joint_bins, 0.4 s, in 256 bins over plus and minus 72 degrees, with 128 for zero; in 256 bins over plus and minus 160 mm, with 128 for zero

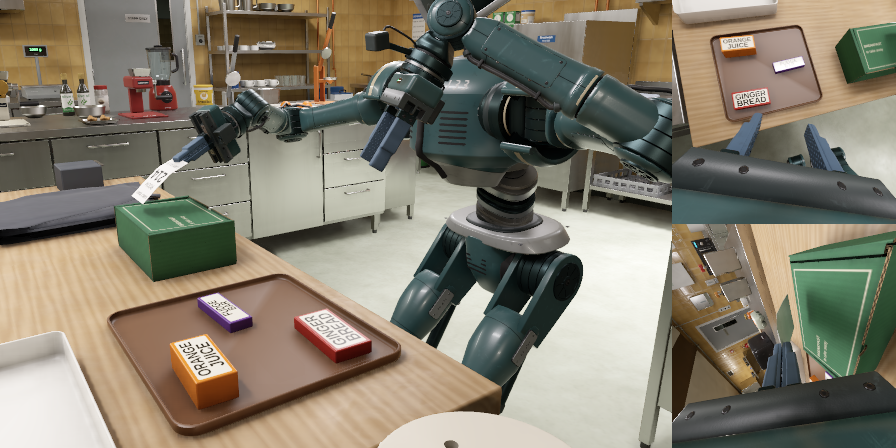R joints 63 58 -58 115 -138 49 139, 588 -197 180, 85 32 -41, -42 -4 -91, 0. L joints 86 66 -54 124 -91 93 35, 430 242 235, 47 -19 -86, -38 -93 0, 60. Torso joints 314. Base. Camera 874 903 372, -48 -83 -28, -87 50 -1

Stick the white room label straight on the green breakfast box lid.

117 128 125 128 114 121 136 0 128 128 128 128 128 128 128 139 128 128 128 128
